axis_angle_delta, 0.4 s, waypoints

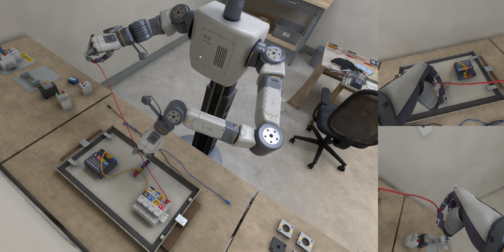R 506 -325 383, 35 -48 -80, 85 -19 49, 0, tips 18 36 107, 19 55 109, 7 45 63, -10 43 56, -22 42 51. L 584 -6 204, -10 -46 -88, -97 -14 19, 6, tips 17 -32 106, 18 -62 108, 6 -43 75, -10 -41 66, -21 -39 59. Base. Camera 938 361 942, -58 -29 -76, -58 80 14

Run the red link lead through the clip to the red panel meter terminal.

right position: 0.0 0.1 0.0; rotation: 0.16 -0.64 0.75 0.1; thumb: 0.2 2.4 -1.8; index: 0.5 -2.3 -2.0; middle: 0.0 -0.1 0.1; ring: 0.0 -0.1 0.0; little: 0.0 0.0 0.0
left position: 0.3 -1.1 0.1; rotation: 0.22 0.33 -0.92 2.3; thumb: -0.1 0.0 0.1; index: 0.0 0.0 0.0; middle: 0.0 0.0 0.0; little: 0.0 0.0 0.0
base: 0.0 0.0 0.0
